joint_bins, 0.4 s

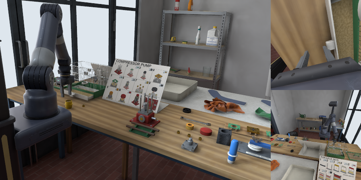R joints -33 44 97 0 39 -56, 415 232 863, 1 0 -100, 100 -1 1, 50. Torso joints 531. Base. Camera -556 -877 1362, 82 49 -30, 52 -85 4

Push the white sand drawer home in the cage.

136 143 108 128 133 120 117 128 128 128 128
